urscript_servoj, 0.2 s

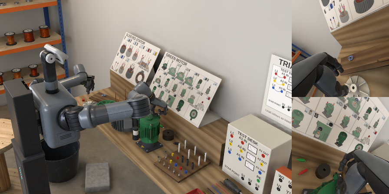R joints 95 58 -97 113 59 -73 103, 618 -107 182, 0 0 -100, 94 -35 0, 5, tips 17 31 108, 25 61 109, 6 44 75, -13 40 66. L joints -15 55 13 124 27 -86 60, 452 506 119, 0 0 -100, -70 -72 1, 36, tips 17 -20 123, 26 -73 125, 6 -73 125, -13 -40 67. Torso joints 610. Base. Camera -402 -1595 1292, 46 74 -48, 85 -53 0
servoj([1.6605, 1.0165, -1.6983, 1.9643, 1.0344, -1.2819, 1.8054]) # right
rq_move(242) # right
set_thumb([0.017, 0.031, 0.108]) # right
set_index([0.025, 0.061, 0.109]) # right
set_middle([0.006, 0.044, 0.075]) # right
set_ring([-0.013, 0.040, 0.066]) # right
servoj([-0.2666, 0.9594, 0.2213, 2.1592, 0.4752, -1.5003, 1.0400]) # left
rq_move(158) # left
set_thumb([0.017, -0.020, 0.123]) # left
set_index([0.026, -0.073, 0.125]) # left
set_middle([0.006, -0.073, 0.125]) # left
set_ring([-0.013, -0.040, 0.067]) # left
set_torso([0.610])
set_base([0.000, 0.000, 0.0000])

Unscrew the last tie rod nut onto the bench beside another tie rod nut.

servoj([1.6647, 0.9928, -1.6933, 1.9459, 1.0629, -1.3400, 1.8653]) # right
rq_move(243) # right
set_index([0.025, 0.062, 0.109]) # right
set_middle([0.006, 0.044, 0.074]) # right
servoj([-0.2674, 0.9595, 0.2222, 2.1632, 0.4748, -1.5029, 1.0413]) # left
set_thumb([0.017, -0.020, 0.124]) # left
set_index([0.026, -0.072, 0.125]) # left
set_ring([-0.013, -0.040, 0.066]) # left
set_base([0.000, 0.000, -0.0003])
